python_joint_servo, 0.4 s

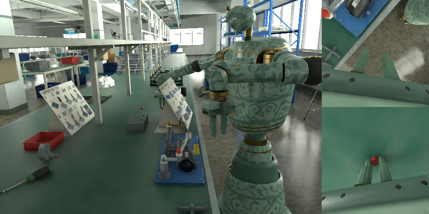R joints 59 72 -70 56 114 -81 -100, 424 -639 17, 2 1 -100, 97 26 2, 17. L joints 99 81 -92 108 125 -109 -13, 414 443 181, -1 0 -100, -96 -26 1, 33. Torso joints 317. Base. Camera 760 1255 500, -16 -96 -25, -98 18 -4
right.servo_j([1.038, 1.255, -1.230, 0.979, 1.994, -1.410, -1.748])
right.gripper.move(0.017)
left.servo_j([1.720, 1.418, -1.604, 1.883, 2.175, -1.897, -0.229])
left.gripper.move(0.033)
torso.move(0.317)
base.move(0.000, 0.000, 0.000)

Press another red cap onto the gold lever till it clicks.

right.servo_j([1.039, 1.258, -1.228, 0.979, 1.995, -1.413, -1.750])
right.gripper.move(0.000)
